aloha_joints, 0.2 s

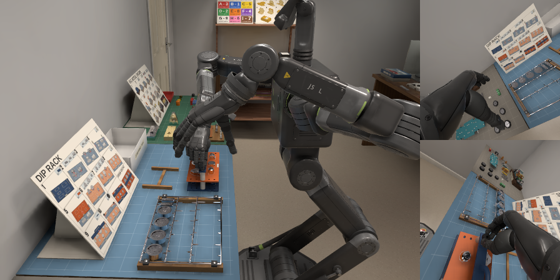R joints 96 20 -108 115 68 -39 30, 340 77 110, 0 -1 -100, 25 97 0, 10, tips 21 33 125, 21 62 125, 5 54 126, -10 42 62, -21 41 56. L joints 64 113 -34 116 106 -75 12, 305 473 370, 0 0 -100, -100 0 0, 96, tips 15 12 123, 21 -106 124, 4 -106 125, -13 -107 122, -28 -104 102. Torso joints 300. Base. Camera 273 1121 687, 3 -91 -42, -100 -4 0
[1.120, 1.975, -0.595, 2.022, 1.852, -1.306, 0.213, 1.00, 0.015, 0.012, 0.123, 0.021, -0.106, 0.124, 0.004, -0.106, 0.125, -0.013, -0.107, 0.122, -0.028, -0.104, 0.102, 1.680, 0.352, -1.893, 2.012, 1.180, -0.684, 0.527, 0.10, 0.021, 0.033, 0.125, 0.021, 0.062, 0.125, 0.005, 0.054, 0.126, -0.010, 0.042, 0.062, -0.021, 0.041, 0.056, 0.300, 0.000, 0.000, 0.000]

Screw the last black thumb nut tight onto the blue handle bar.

[1.120, 1.975, -0.595, 2.022, 1.852, -1.306, 0.213, 1.00, 0.015, 0.012, 0.123, 0.021, -0.106, 0.124, 0.004, -0.106, 0.125, -0.013, -0.107, 0.122, -0.028, -0.104, 0.102, 1.679, 0.351, -1.894, 2.013, 1.179, -0.685, 0.529, 0.15, 0.022, 0.029, 0.124, 0.021, 0.067, 0.124, 0.000, 0.055, 0.125, -0.010, 0.042, 0.062, -0.021, 0.041, 0.055, 0.300, 0.000, 0.000, 0.000]
